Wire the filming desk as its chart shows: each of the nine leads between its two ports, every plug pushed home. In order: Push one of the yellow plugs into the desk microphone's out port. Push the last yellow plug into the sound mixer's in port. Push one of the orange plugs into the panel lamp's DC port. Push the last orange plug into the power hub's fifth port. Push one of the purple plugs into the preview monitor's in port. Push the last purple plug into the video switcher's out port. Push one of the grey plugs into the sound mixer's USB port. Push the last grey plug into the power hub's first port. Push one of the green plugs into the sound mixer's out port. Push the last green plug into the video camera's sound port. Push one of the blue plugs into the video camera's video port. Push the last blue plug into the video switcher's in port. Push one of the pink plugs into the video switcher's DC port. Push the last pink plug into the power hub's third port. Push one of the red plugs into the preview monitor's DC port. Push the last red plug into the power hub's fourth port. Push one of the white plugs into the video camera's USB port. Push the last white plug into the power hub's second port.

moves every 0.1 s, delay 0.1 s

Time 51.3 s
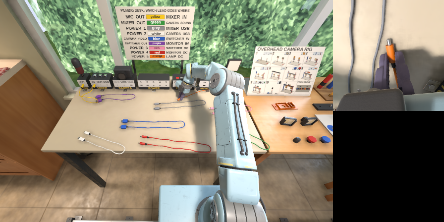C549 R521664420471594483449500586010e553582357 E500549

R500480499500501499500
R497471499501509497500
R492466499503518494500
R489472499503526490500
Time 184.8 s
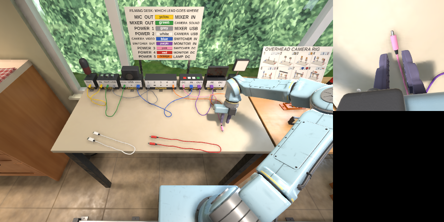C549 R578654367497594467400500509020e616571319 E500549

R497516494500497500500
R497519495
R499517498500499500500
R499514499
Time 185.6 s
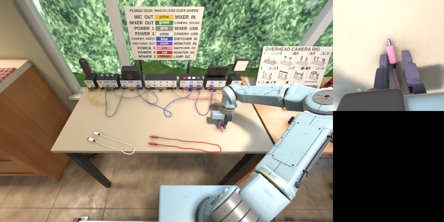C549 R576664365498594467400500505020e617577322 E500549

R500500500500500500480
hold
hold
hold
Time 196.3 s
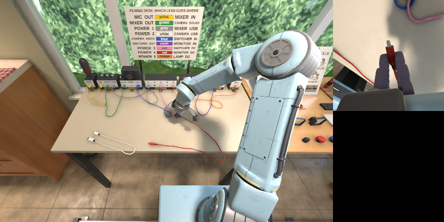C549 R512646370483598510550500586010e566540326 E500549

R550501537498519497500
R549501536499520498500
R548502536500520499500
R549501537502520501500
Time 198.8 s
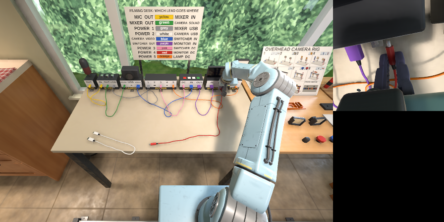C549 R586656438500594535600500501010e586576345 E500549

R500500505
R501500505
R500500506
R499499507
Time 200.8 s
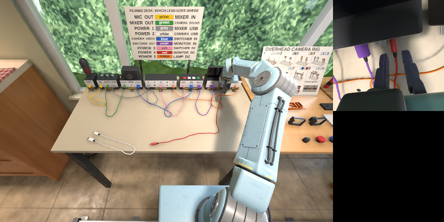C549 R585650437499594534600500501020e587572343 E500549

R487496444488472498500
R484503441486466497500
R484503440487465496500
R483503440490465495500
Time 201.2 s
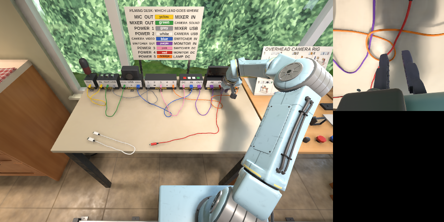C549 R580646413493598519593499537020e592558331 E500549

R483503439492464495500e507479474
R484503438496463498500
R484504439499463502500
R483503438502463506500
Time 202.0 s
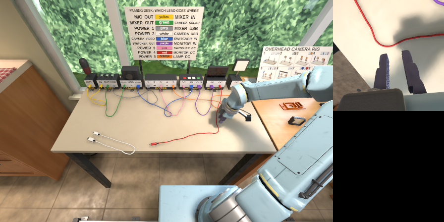C549 R566648360479598502511500599020e606546304 E500549

R487513453499481508500
R490514467499490505500
R495511480
R497506491
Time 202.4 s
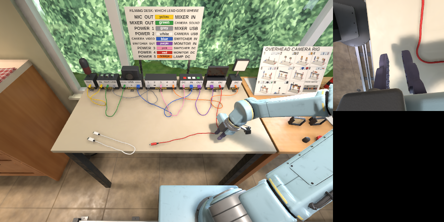C549 R560652341468594494481499598020e615550296 E500549

R499502497499500500500
hold
hold
B500501500
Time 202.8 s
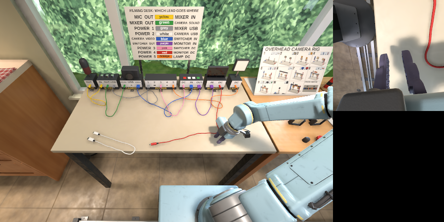C549 R560654338467594493481500598020e615550296 E500549

B500506500
B501516500
B501527500
B500538500
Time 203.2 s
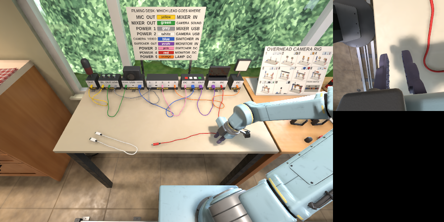C549 R560654338467594493481500598020e616550296 E500549

R500500500 B500546500
B500554500
B500559500
B500562500
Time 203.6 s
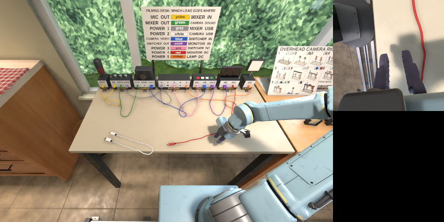C549 R560654338467594493481500598020e618550296 E500549

B500562500
B500562500
B500558500
B501553500
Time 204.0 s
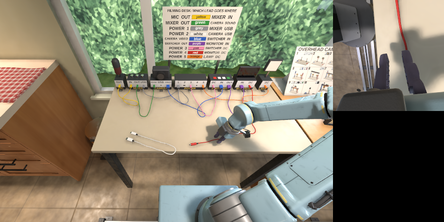C549 R560654338467594493481500598020e619550296 E500549

B500547500
B499538500
B501528500
B501517500
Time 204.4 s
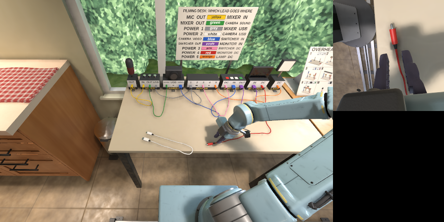C549 R560654339467594493481500598020e615550296 E500549

hold
hold
hold
hold
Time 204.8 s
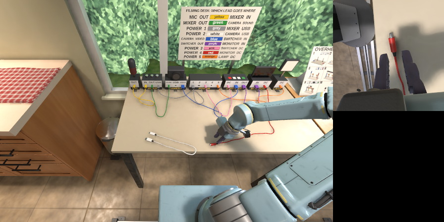C549 R560654338467594493481500598020e615550296 E500549

hold
R500501500
R497508499
R494516498
R495519498
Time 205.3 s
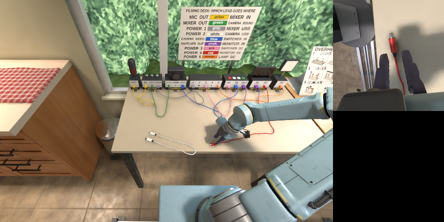C549 R559656338467594493481500598020e615551297 E500549

R498517499
R500513501
R500510502500500500480
hold
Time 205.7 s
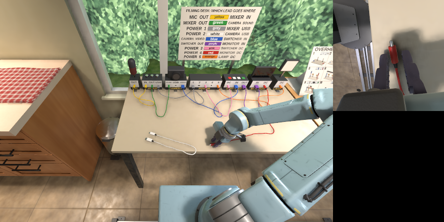C549 R558662338467594493481500598020e615554303 E500549

R500501501
hold
hold
hold
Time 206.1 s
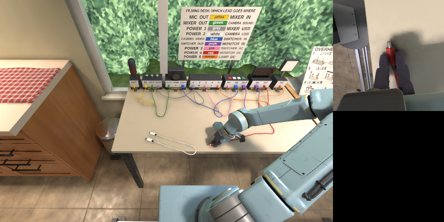C549 R558664339467594493481500598011e615555304 E500549

R500499499
R500491499
R500481501500501499500
R502470510501506498500
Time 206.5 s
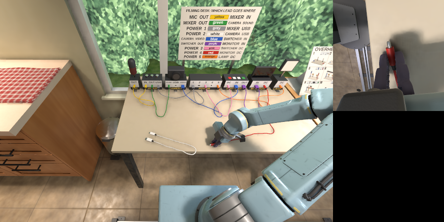C549 R558662338467594493481500598010e614554303 E500549

R504464523501513496500
R506470539500523492500
R508480552499530488500
R510489560498534487500e460488532
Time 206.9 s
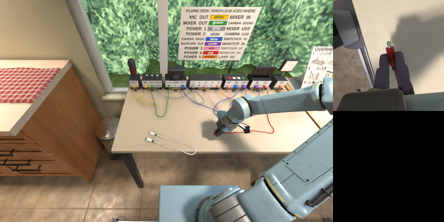C549 R560649348473596500501500600010e607544299 E500549

R511495561497535488500e465499538
R511500561497535491500e472508540
R510501562498536494500e479515539
R510502562501536499500
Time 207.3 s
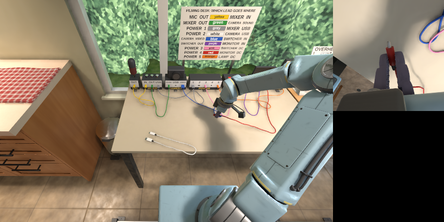C549 R564646374491599504551501586010e592543314 E500549

R510503562504536502500
R511505561508535504500
R510507560511535505500
R511510560513534504500
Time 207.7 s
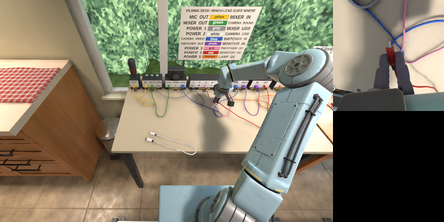C549 R568647398493599510585500553010e587552328 E500549

R510514558512531502500
R507515552509523501500
R504515544506513500500
R502513532503506499500
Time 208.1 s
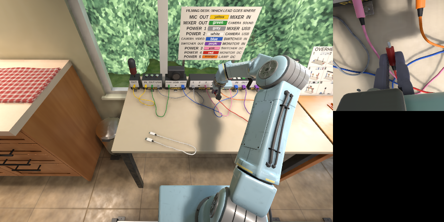C549 R572651424497596529600501508010e581562340 E500549

R501510521
R501505511
R501502503
R500501500
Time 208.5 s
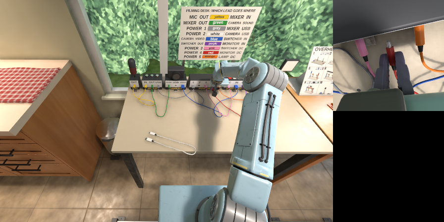C549 R573656436500594533600500500010e578571346 E500549

hold
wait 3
R501500500
hold
hold
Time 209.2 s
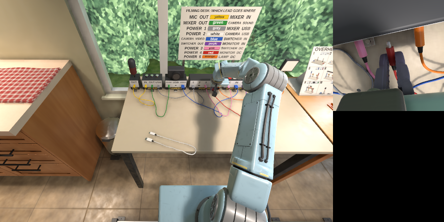C549 R573656436500594533600500500010e578571346 E500549

hold
R500500501
R499499503501500501500
R499499505
R500500506
R499500505
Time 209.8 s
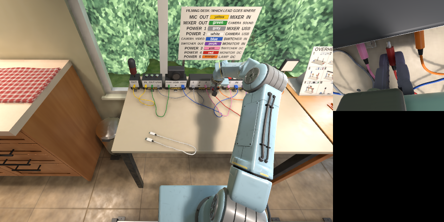C549 R573656438499594534600501500010e578572347 E500549

R500500505
R500500505
R500501506
R500500506
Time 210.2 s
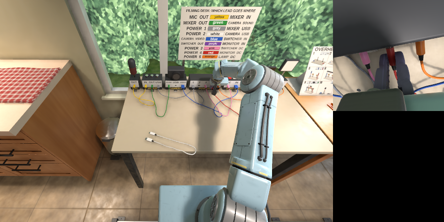C549 R573656440499594534600501499010e577574348 E500549

R500499507
R500499508
R500500509
R500500508
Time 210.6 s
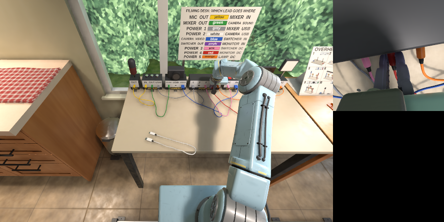C549 R573656442499595533600501499010e577576350 E500549

hold
hold
R500500503e504501499
R500500502502499500510
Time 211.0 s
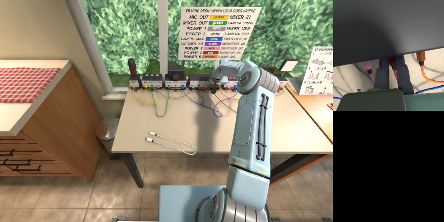C549 R573656442499595533600501499010e576577350 E500549

R500500501
hold
R500499500
R500498499
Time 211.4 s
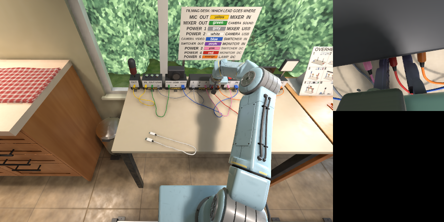C549 R573656442499594534600501500020e578577349 E500549

R499492496
R498484491
R497477478
R493475467500498500500
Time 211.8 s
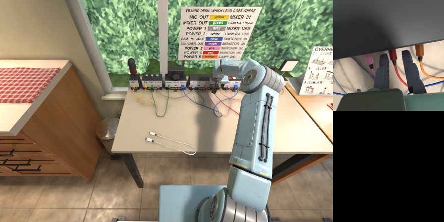C549 R572653440499594534600501500020e578573347 E500549

R479483461501492500500
R464495459501486500500
R456501458501483500500
R454502460501482500500
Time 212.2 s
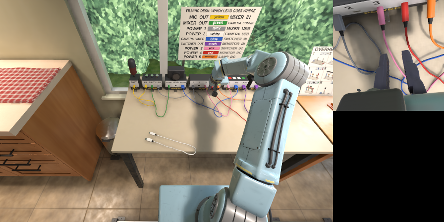C549 R563645424495593535599501512020e578556337 E500549

R453503460501482500500
R454503460501482501503
R454502460501482501500e492486489
R454502461501482501500e490487490
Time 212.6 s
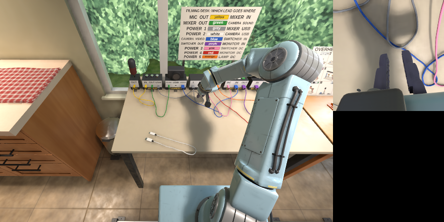C549 R543646406486593535593500538021e574546330 E500549

R454503460501482501500e486488492
R455503461501483501500e484489493
R454502461501483501500e481490495
R454502460501482501500
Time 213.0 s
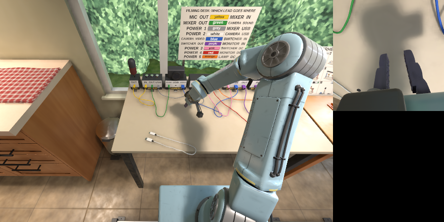C549 R523647388475592532579500561023e567540326 E500549

R454502460501482502500
R455503461501483502500
R454503460501483501500
R454503460501483501500
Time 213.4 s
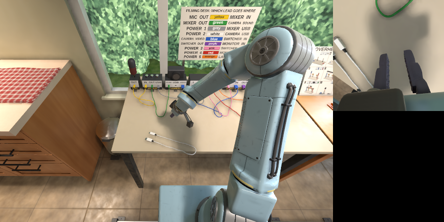C549 R503648371466590526560500580023e556537324 E500549

R461507466501487501500
R468512471500492501500
R476512479500496501500
R485510487
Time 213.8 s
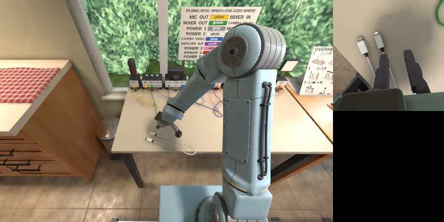C549 R486651355460590519543500590023e539534322 E500549

R492507494
hold
hold
hold
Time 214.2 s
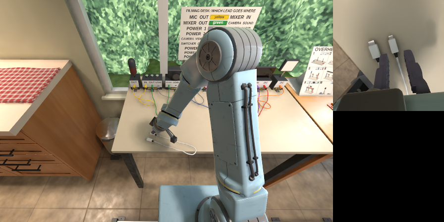C549 R481655352460589519542500591023e530535321 E500549

R497507500500494500500
R494515500500490500500
R496518501500493500500
R499515500
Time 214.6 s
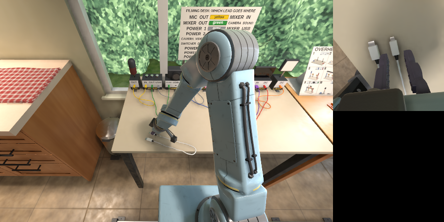C549 R480658352458589516535500594023e530538324 E500549

R500512501
R500509502500500500477
R501505501
hold
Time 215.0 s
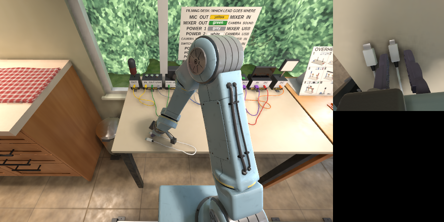C549 R480663352458589515533500594022e526541327 E500549

hold
hold
hold
R500499500
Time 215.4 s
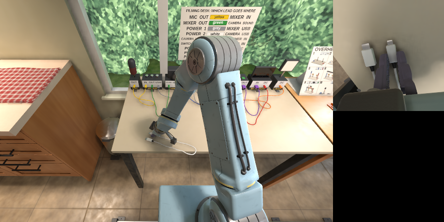C549 R480664352458589515533500594013e525541328 E500549

R500490500
R501480502499501499500
R506471512498506497500
R511466526498512495500
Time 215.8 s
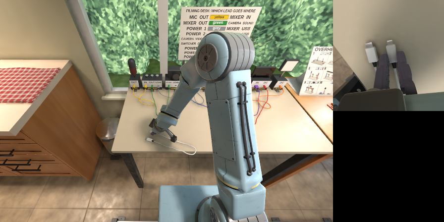C549 R481658353460590515535500594013e530539326 E500549

R518471541496519493500e533498501
R523481553494525492500e517505506
R524492557495527494500e506510512
R525497558498528496500e499513514
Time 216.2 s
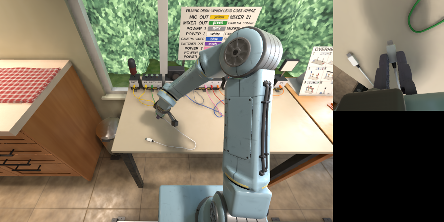C549 R489647373475595519563501578013e545538326 E500549

R525500559499528498500e496514516
R525502560500528500500e494517517
R525503560503529501500e491518518
R525505559505529501500
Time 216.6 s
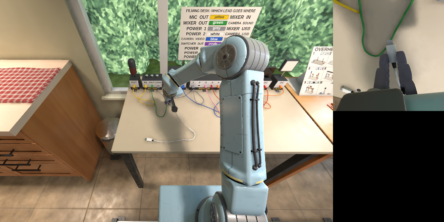C549 R500647399486596526589501545013e544544334 E500549

R524508559508527501500
R523511558511525502500
R516513553510519501500
R509513545507511500500
